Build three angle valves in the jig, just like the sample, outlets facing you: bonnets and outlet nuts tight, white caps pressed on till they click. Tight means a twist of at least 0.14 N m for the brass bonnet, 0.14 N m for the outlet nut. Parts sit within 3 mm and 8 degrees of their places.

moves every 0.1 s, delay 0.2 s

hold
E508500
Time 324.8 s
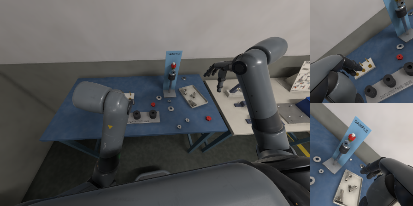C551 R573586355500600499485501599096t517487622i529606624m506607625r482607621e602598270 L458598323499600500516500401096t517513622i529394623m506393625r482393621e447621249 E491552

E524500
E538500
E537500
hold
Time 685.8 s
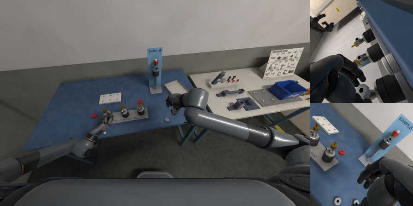C551 R524621339501600500464500593043t517517623i526577624m506576624r487540567e611584270 L414652344483500599404522484035t517479623i526427625m506427624r487460566e376583248 E500552

Lt500496500i500502500m500502500
L499499500i500502500m500502500
Lt500497500i500504500m500505500
Lm500505500
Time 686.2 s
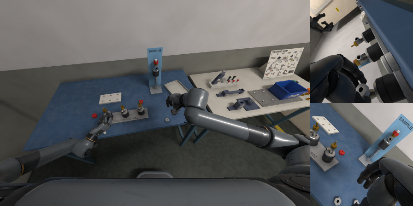C551 R524621338501600500464500593043t517517623i526577624m506576624r487540567e611584269 L414652344483500599404522483024t517473623i525433625m506433625r487460566e377583248 E500552

L500500500497500515500t500499500i500501500m500501500
L499500500494500536500t500493498i500502499m500502498r500500499
L498500500491500548500t501487496i500504498m500505497r500500497
L499499499490500550500t501485496i500506498m500507497
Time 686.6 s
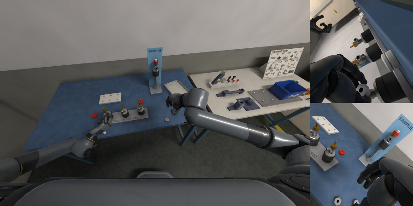C551 R524621338501600500464500593043t517517623i526577624m506576624r487540567e611584269 L414652344483500599402513483022t517473624i525435625m506435625r487460566e376580248 E500552

L500499499492501539500r500500497
L500499499495501524500i499507498m500508497r500500497e500502485
L500499499497500516500
L500500499498500513500r500500497
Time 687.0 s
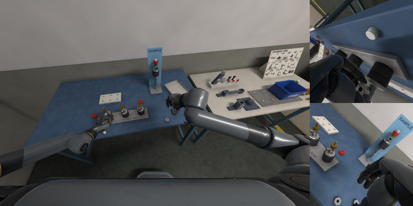C551 R524621339501600500464500593043t517517623i526577624m506576624r487540567e611584269 L413651344483500599417447485019t518471623i525435624m506434624r487460563e372571244 E500552

L500500500498500513500
L501500500498500513500t500487496r500499497
L500499499498500513500e509519480
L500499499498500513500e508515485
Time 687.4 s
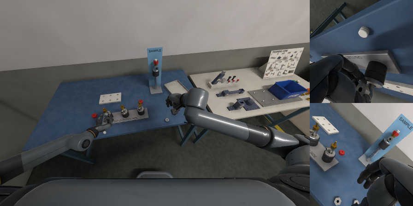C551 R524621338501600500464500593043t517517623i526577624m506576624r487540567e611584269 L413651344483500599431429488019t518471623i525436624m506434624r487460560e373575237 E500552

L501499500498500515500r500499498
L500499500497500519500
L499500499496500521500
R501500500 L499500499496500520500
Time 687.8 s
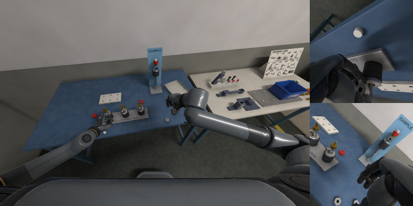C551 R524621339501600500464500593043t517517623i526577624m506576624r487540567e611584269 L414651344484499599446416490019t517470623i525436624m506434624r487459558e375580232 E500552

L499500500497499521500
L499499499495499531500
L499499499492499543500
L500499500490500550500
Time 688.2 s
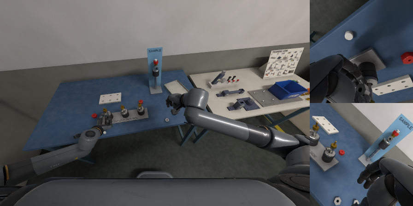C551 R524621338501600500464500593043t517517623i526577624m506576624r487540567e611584269 L413651344484499599474404495019t517471623i525436624m506434624r487458556e373576242 E500552

L501499499490500552500
L501499499491499552500
L501499500491499551500
R499500500 L501499500491499551500
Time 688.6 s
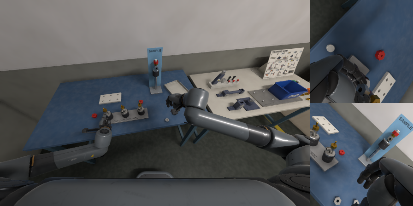C551 R524621338501600500464500593043t517517623i526577624m506576624r487540567e611584269 L413650344484500599543410506019t517471623i525436624m506435624r487458556e378584253 E500552

L501499500492499550500
L501499500495499535500
hold
L500499500500500503500
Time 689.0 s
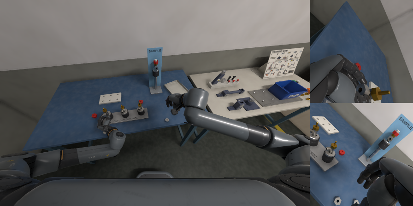C551 R524621338501600500464500593043t517517623i526577624m506576624r487540567e611584269 L414650344483501599592465516019t517471623i525436624m506435624r487458556e388595263 E500552

hold
Lt501488497i500504499m500507498r500499500
L500499499t500495499i500502500m500503499
Lt500501500i500499500m500499500r500501500
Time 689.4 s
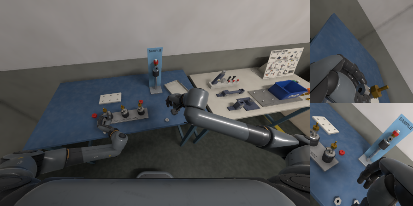C551 R524621338501600500464500593043t517517623i526577624m506576624r487540567e611584269 L414650345483500599596477517019t517471623i525436624m506435624r487458556e390597264 E500552

L500500499t500501500i500499500r500501500
L500500499501500499500t500502500i500498500m500498500
L500500497503500483500t500502500i500498500m500498500
L500500496507500462500t500505500i500496500m500496500r500500501
L499499495509500452500t500505500i501495500m500496500r500501505
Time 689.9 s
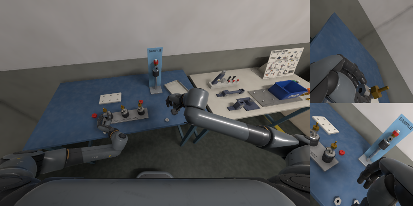C551 R524621338501600500464500593043t517517623i526577624m506576624r487540567e611584269 L414650344483500599595473516024t517473623i525434624m506432625r487458556e390597264 E500552

L499499494509500450500i500495500m500496500r500500506
L500500496509500450500m500498500r500500506
L500501499509501450500t500501500r500501505
L500501501509501449500r500501504
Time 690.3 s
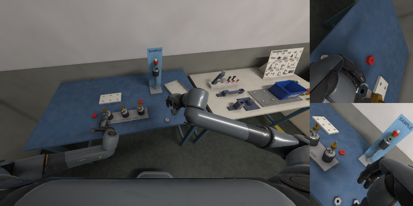C551 R524621339501600500464500593043t517517623i526577624m506576624r487540567e611584269 L414650342483499598553416509033t517478623i526429624m506428625r487459561e381588255 E500552

L500500501510501450500
L500501499508501459500i500499500
L499502498505501470500r500500501e496491483
L499501500504501476500
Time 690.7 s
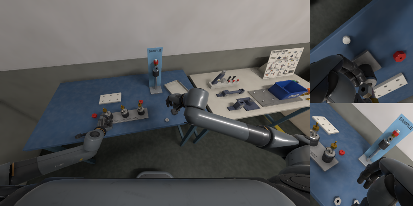C551 R524621338501600500464500593043t517517623i526577624m506576624r487540567e611584269 L414650342483499598481402495034t517478623i526428624m506427625r487460566e373576244 E500552

L500501501504501478500
L499501500504501479500
L497502499503500481500e501502492
L497503499503500483500
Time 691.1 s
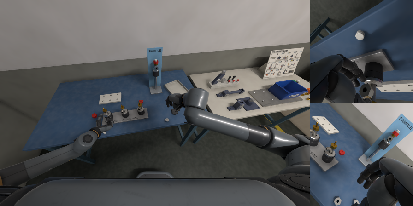C551 R524621338501600500464500593043t517517623i526577624m506576624r487540567e611584269 L415650342483499599446416490035t517478623i526427624m506427625r487460567e373575236 E500552

L499502502504501483500
L499501502503501483500
L500500501502500482500
L500500501504500474500
